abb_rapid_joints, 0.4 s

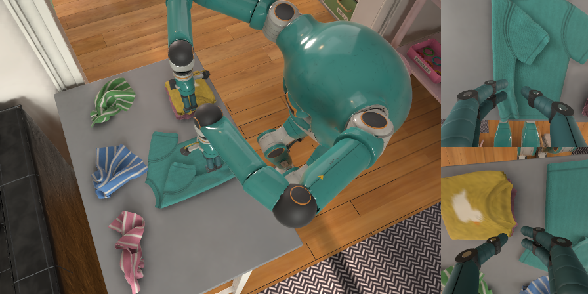R joints 121 75 -74 119 100 -90 -18, 465 -181 796, 0 -2 -100, 1 100 -2, 21, tips 0 -20 146, 12 19 146, -12 19 147. L joints 130 54 -82 107 -79 85 -9, 481 49 796, 1 -2 -100, 0 -100 2, 21, tips 0 19 145, 12 -18 146, -12 -19 147. Torso joints 273. Base. Camera 663 507 1740, -21 -45 -87, -91 41 2
T_ROB_R: MoveAbsJ [120.6,75.1,-74.2,118.9,100.0,-90.3,-18.2], vmax, fine, tool0;
T_ROB_R: g_MoveTo 21.1;
T_ROB_R: Set_thumb [0.0,-19.6,145.6];
T_ROB_R: Set_index [11.5,18.6,146.2];
T_ROB_R: Set_middle [-11.5,18.6,146.6];
T_ROB_L: MoveAbsJ [130.0,53.9,-81.7,107.0,-78.9,85.1,-8.7], vmax, fine, tool0;
T_ROB_L: g_MoveTo 21.1;
T_ROB_L: Set_thumb [0.0,19.4,145.1];
T_ROB_L: Set_index [11.5,-18.4,146.1];
T_ROB_L: Set_middle [-11.5,-19.3,146.7];
Set_torso [272.9];
Set_base [0.0,0.0,0.0];

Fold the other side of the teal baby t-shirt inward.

T_ROB_R: MoveAbsJ [120.1,68.1,-75.9,103.0,97.3,-90.0,-27.6], vmax, fine, tool0;
T_ROB_R: g_MoveTo 21.7;
T_ROB_R: Set_thumb [0.0,-19.9,145.6];
T_ROB_R: Set_index [11.5,18.1,146.1];
T_ROB_R: Set_middle [-11.5,18.7,146.7];
T_ROB_L: MoveAbsJ [131.3,49.7,-81.3,118.6,-79.2,83.9,7.1], vmax, fine, tool0;
T_ROB_L: g_MoveTo 21.6;
T_ROB_L: Set_thumb [0.0,19.7,145.2];
T_ROB_L: Set_index [11.5,-18.7,146.2];
T_ROB_L: Set_middle [-11.5,-19.2,146.3];
Set_torso [274.7];
Set_base [-0.2,0.1,0.0];
